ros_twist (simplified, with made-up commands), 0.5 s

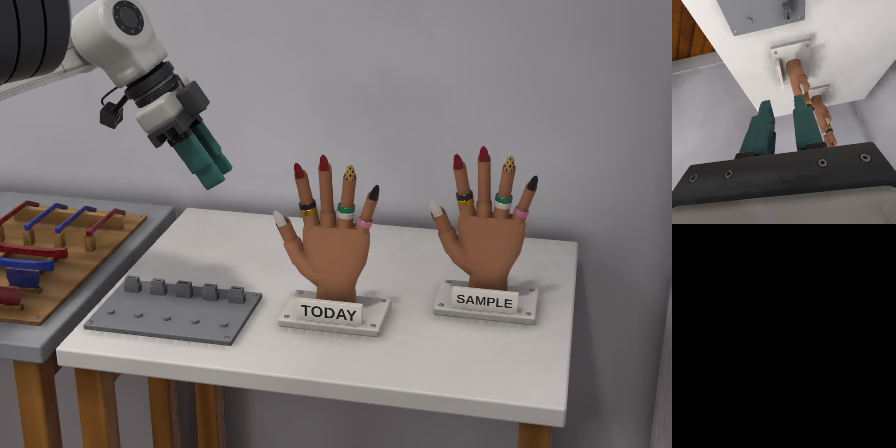R 851 44 208, 12 -53 -84, 99 11 7, 25. Base. Camera -385 -508 711, 88 27 -39, 30 -95 0

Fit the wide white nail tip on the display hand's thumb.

twist: {linear: {x: -0.019, y: 0.025, z: 0.013}, angular: {x: 0.00, y: -0.01, z: 0.01}}
gripper: {position: 0.087}
cmd_vel: {linear: {x: 0.000, y: 0.000}, angular: {z: 0.000}}
